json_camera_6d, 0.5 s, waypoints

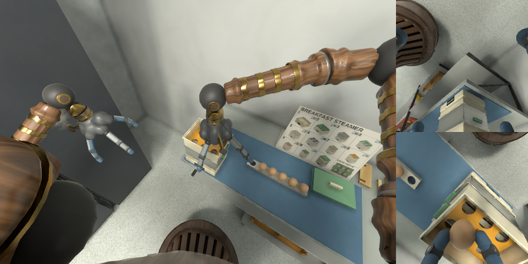R 87 60 675, 15 58 80, -80 -41 44, 172, tips 0 -151 152, 137 0 162, 1 40 180, -38 -1 179. L -378 42 718, 27 56 78, -76 -37 53, 195, tips 0 110 179, 110 0 179, 0 -110 179, -110 0 179. Base. Camera 1691, 0 -61 -79
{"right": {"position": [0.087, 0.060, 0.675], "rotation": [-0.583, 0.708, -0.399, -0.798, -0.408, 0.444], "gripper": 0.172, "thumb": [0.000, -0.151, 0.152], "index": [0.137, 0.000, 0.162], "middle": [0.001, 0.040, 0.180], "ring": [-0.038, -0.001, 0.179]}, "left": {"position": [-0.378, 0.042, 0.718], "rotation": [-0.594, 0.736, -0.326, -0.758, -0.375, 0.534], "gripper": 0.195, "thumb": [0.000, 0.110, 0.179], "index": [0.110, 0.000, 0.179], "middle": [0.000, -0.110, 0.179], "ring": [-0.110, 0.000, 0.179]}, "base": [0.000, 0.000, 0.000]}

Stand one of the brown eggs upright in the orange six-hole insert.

{"right": {"position": [0.086, 0.073, 0.693], "rotation": [-0.584, 0.699, -0.412, -0.800, -0.409, 0.439], "gripper": 0.156, "thumb": [0.000, -0.151, 0.153], "index": [0.136, 0.000, 0.163], "middle": [-0.003, 0.033, 0.178], "ring": [-0.032, 0.003, 0.178]}, "left": {"position": [-0.378, 0.042, 0.719], "rotation": [-0.593, 0.736, -0.326, -0.758, -0.374, 0.534], "gripper": 0.195, "thumb": [0.000, 0.110, 0.179], "index": [0.110, 0.000, 0.179], "middle": [0.000, -0.110, 0.179], "ring": [-0.110, 0.000, 0.179]}, "base": [0.000, 0.000, 0.000]}
